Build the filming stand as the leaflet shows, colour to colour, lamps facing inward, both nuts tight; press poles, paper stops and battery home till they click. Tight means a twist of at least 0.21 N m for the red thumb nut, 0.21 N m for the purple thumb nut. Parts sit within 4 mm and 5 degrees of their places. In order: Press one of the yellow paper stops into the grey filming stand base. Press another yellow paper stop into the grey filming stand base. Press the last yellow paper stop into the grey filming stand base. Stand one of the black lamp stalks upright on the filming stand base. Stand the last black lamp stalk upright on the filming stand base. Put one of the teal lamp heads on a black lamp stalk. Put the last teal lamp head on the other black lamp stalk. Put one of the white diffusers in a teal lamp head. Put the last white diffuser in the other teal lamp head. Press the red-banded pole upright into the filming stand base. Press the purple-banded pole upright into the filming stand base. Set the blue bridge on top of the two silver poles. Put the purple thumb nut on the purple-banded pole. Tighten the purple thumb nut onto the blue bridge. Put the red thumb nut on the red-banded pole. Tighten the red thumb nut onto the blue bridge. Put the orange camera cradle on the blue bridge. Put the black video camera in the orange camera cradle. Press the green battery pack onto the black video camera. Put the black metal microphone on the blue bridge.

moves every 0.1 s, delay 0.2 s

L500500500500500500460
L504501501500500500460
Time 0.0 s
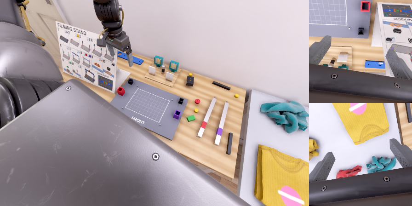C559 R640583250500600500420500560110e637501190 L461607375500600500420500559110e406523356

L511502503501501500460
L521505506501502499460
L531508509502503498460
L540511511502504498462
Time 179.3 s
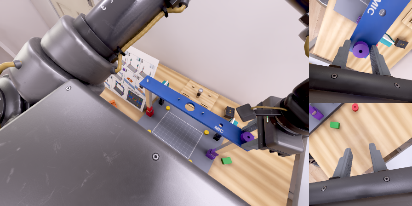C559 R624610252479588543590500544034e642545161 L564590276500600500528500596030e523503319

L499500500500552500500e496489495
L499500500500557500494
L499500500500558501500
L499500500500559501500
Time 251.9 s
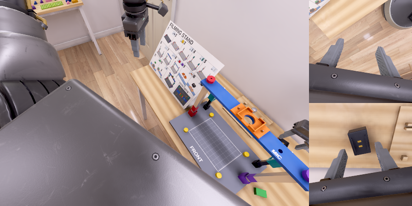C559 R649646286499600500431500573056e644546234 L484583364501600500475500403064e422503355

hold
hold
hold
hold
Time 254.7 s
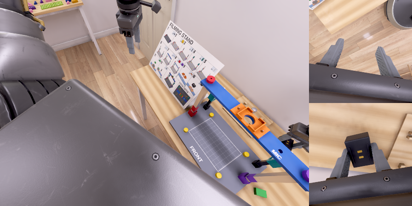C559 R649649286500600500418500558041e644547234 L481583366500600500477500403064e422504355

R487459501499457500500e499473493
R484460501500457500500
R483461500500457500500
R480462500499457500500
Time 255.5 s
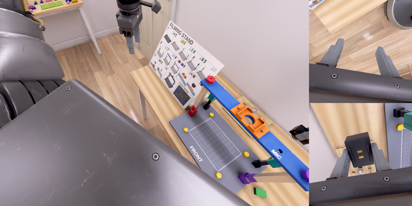C559 R637617287501600500416501446041e641523231 L481583366500600500477500403064e422504355

R472468501500457500500
R471469501500457500500
R469470502500456500500e485473503
R468471502499457500500e483473504
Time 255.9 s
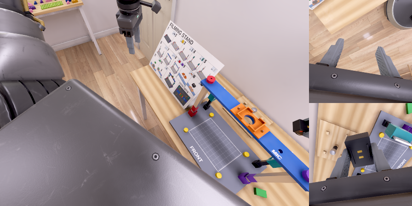C559 R627604287500600500462500408041e637511230 L481583366500600500477500403064e422504355

R467471502499457500500e482473504
R467473501500458500500e483477503
R467474501500458501500e483477503
R466475501500457501500
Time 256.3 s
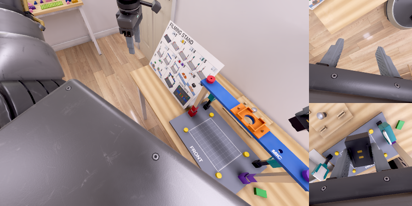C559 R614591288500600500523500403041e630500232 L481583366500600500477500403064e422504355

R465475502500457500500
R464476502500457500500
R463477502500457500500
R462479502500456500500e477480506
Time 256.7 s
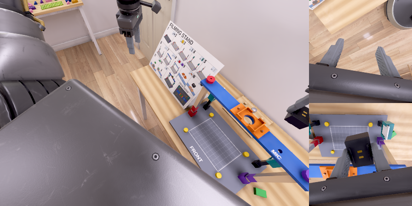C559 R598580289500600500578500438041e621490234 L481583366500600500477500403064e422504355

R462483502500457500500e476482507
R462492502500458501500e478487511
R464503501499459501500
R474512501500464500500
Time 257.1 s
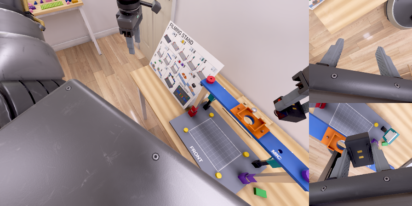C559 R585573290501600500599499487041e614484236 L481583366500600500477500403064e422504355

R484519501500470500500
R492518500500479501500
R497513500500486501500
R499506500500493500500
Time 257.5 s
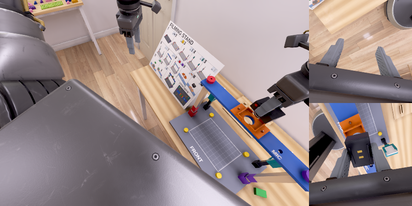C559 R574577290501600500593499537041e609483242 L481584366500600500477500403064e422504355

hold
hold
hold
hold
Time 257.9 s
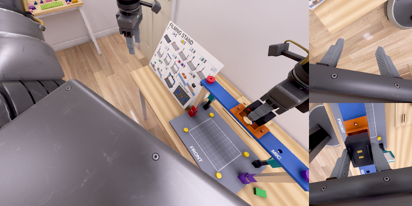C559 R572581290500600500587500549041e609485245 L481583366500600500477500403064e422504355

hold
R501500499
hold
hold
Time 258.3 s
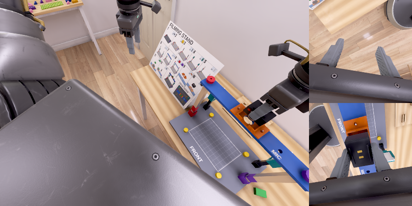C559 R572581290500600500587500549041e609485245 L481583366500600500477500403064e422504355

hold
R500501499
R500503499
R500505499
R500506499
R500506499
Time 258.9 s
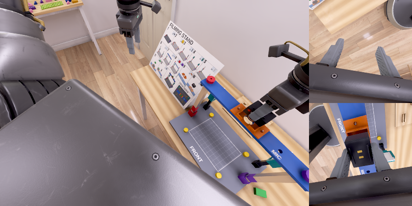C559 R573582290500600500587500549041e609486245 L481583366500600500477500403064e422504355

R500506500
R500506500
R500506500
R500505499
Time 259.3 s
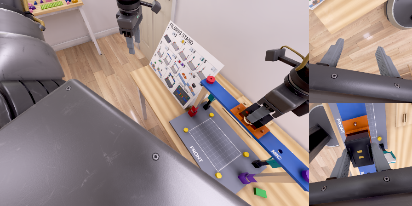C559 R573584290500600500587500549041e610487247 L481583366500600500477500403064e422504355

R500505499
R500505500
R500506500
R500505500
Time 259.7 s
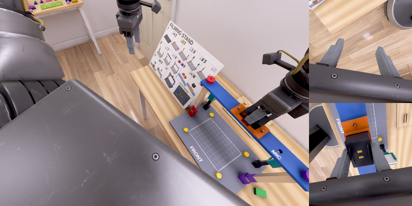C559 R573586290500600500587500549041e610488247 L481583366500600500477500403064e422504355

hold
R499502500
hold
R500502500
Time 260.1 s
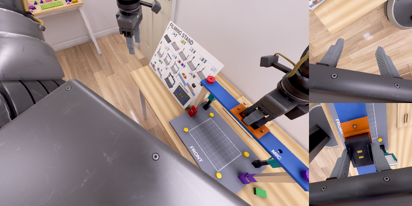C559 R573588290500600500587500549041e611489249 L481583366500600500477500403064e422504355

Re499499499
hold
hold
R500501500
R500500500500499501515
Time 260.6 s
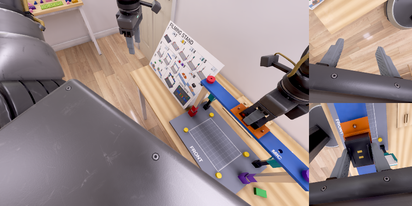C559 R573588290500600500587500549041e610488248 L481583366500600500477500403064e422504355

hold
R500499500500500500500
hold
R500498500
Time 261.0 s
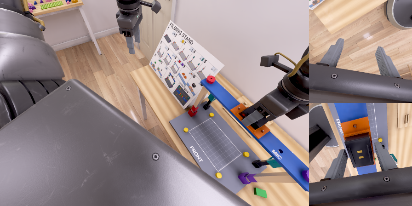C559 R573588290500600500587500549056e610489248 L481583366500600500477500403064e422504355

R500492499
R500484499500501500500
R503473497499506500500
R508468494499512500500
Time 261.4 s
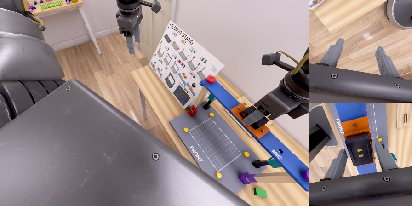C559 R573584290500600500587500549056e610487246 L481583366500600500477500403064e422504355

R519473485498519499500
R530484476497525499482e514493468
R540496468497529499500e522500464
R546504465497531500500e528507462
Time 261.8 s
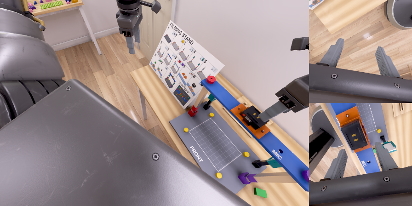C559 R580574284501600497596500526056e613482236 L481583366500600500477500403064e422504355

R547513463496532500500e531514464
R546518464496533500500e530519466
R542525466496533500500e530523469
R538531467496533501500e529527471
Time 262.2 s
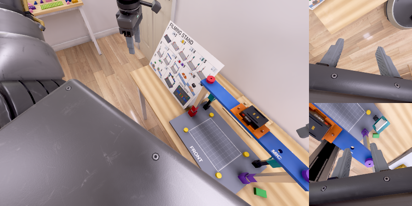C559 R596577272498600493599501487038e621485224 L481583366500600500477500403064e422504355

R531539468496533501500e530534475
R525544471497533502500e532545476
R519549473497533502500e530548478
R513552475497533502500e525547479
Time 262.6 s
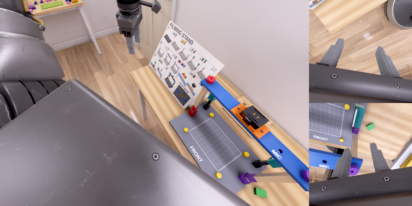C559 R611593257491599490579501439038e637501209 L481583366500600500477500403064e422504355

R505554477497533502500e523552479
R499555479498533503500e519554478
R495555481499533503500e515555477
R493556482499533503500e511552477
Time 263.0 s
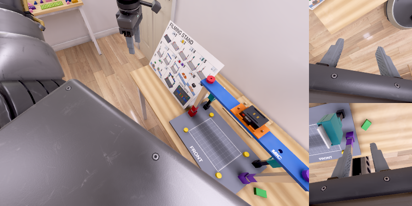C559 R614612248484598491548500412038e645517203 L481583366500600500477500403064e422504355

R491556485500532503500e507551477
R491555487500531503500e503546479
R492549491500528502500e501538483 Le500501500
R494541495501523502500e499528488
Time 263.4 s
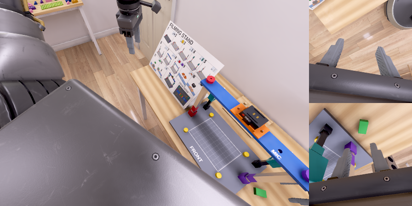C559 R611638241477597500498500400038e650543192 L481583366500600500477500403064e422504355

R496529497501517502500e499518492
R497520498501511501500e499512495
R499509499500505500500e500506497
R500503500500502500500
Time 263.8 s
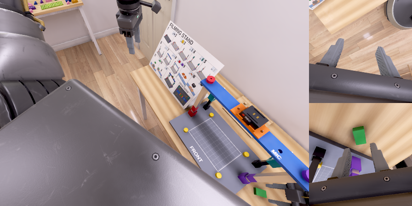C559 R609651240475597507473500404038e649552188 L481583366500600500477500403064e422504355

hold
hold
hold
hold
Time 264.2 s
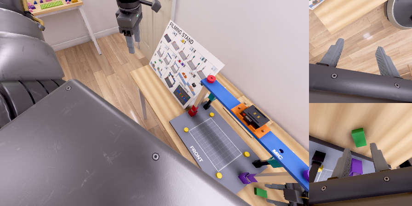C559 R609651240475597507471500404038e650552188 L481583366500600500477500403064e422503355

hold
R499500501
hold
R499500501
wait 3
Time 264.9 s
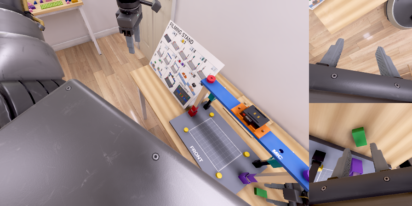C559 R609651240475597507471500404038e650552188 L481583366500600500477500403064e422503355

R500506499
R500512499
R500519499
R500521500e499517501
R500518500e498517501
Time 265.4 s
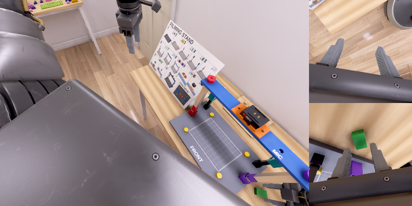C559 R609655240475597507471500404038e650553189 L481583366500600500477500403064e422503355

R500512500500500500462
R500505500
hold
hold
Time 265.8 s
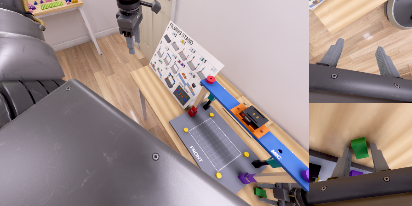C559 R609662240475597507471500404038e649560190 L481583366500600500477500403064e422504355

hold
hold
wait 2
R500493500
R500485501500501500500
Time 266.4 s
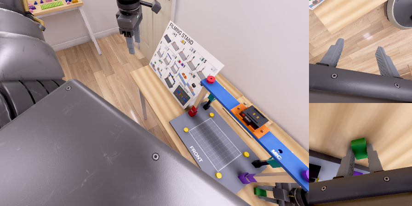C559 R609662240475597507471500404025e649560189 L481583366500600500477500403064e422504355

R502473503500503500500
R503465504500506500500
R506455508500508500500
R508449511500509500500
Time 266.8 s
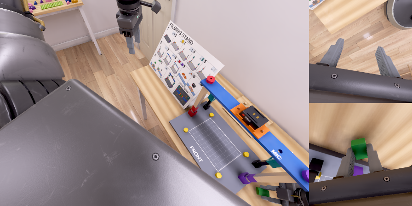C559 R609656240476597508469500405025e649557188 L481583366500600500477500403064e422504355

R509446514500510500500e499471494
R508446516500510500500
R507447517499510500500
R504446519499510501500
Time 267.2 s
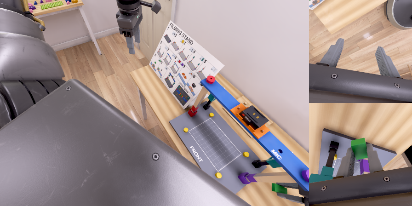C559 R612636244477597511458501409025e649547183 L481583366500600500477500403064e422504355

R501446521500510501500
R496448521500510500500
R491449522500510500500e496467517
R486450523500510500500
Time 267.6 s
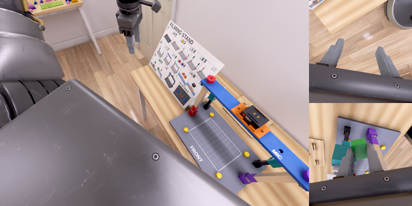C559 R614614252478597514445500416025e648536185 L481583366500600500477500403064e422503355

R479453525500510500500
R473458525500510500500
R468463527500510501500
R464467528500510501500
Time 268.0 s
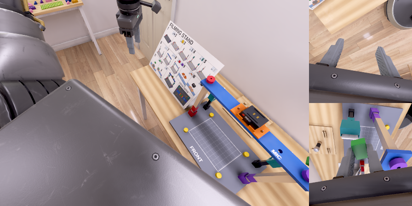C559 R609594261481597517434501425025e647523193 L481583366500600500477500403064e422504355

R461474530500510501500e484468541
R458479531500510500500
R457485532500510500500
R457489532500510500500
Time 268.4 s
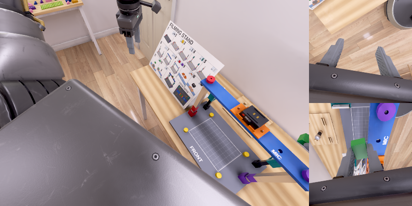C559 R595581272484597519424500435025e642510208 L481583366500600500477500403064e422504355

R464495530500509501500
R472498525501507501500
R481501518501505501500
R488501512501503500500
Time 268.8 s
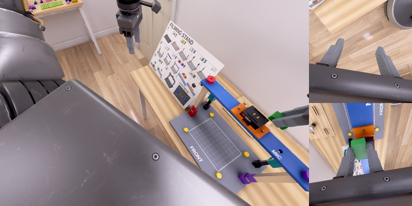C559 R578576285487597521416500446025e632501228 L481583366500600500477500403064e422504355

R495501506
hold
hold
R500500499
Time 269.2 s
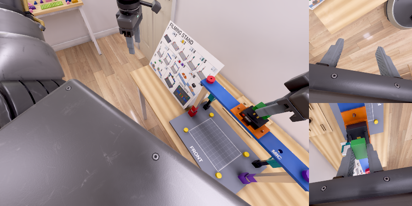C559 R572576291488597523413500451025e628500236 L481583366500600500477500403064e422504355

hold
R500501499
R500503500
R501505499
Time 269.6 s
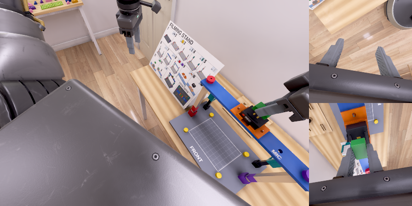C559 R572577291487597523413500450025e628500236 L481583366500600500477500403064e422504355

R501506499
R500506499
R500506500e499500502
R500506500
